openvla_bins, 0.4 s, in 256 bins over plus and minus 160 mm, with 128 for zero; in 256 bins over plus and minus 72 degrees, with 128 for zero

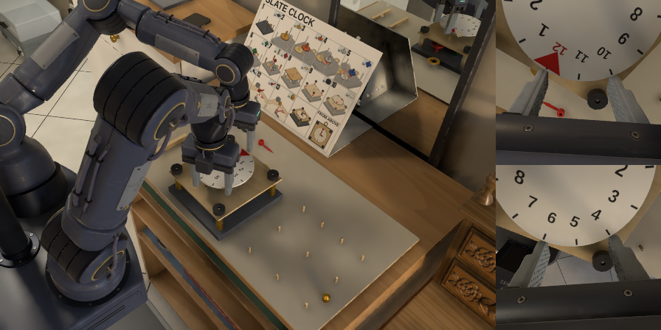R -78 44 1068, -1 71 70, 95 24 -22, 64. L -31 -54 1162, 0 69 72, -94 -24 23, 65. Base. Camera 914, 1 -70 -71

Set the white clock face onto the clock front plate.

128 140 140 128 128 128 149 127 140 140 128 128 128 149 128 128 128
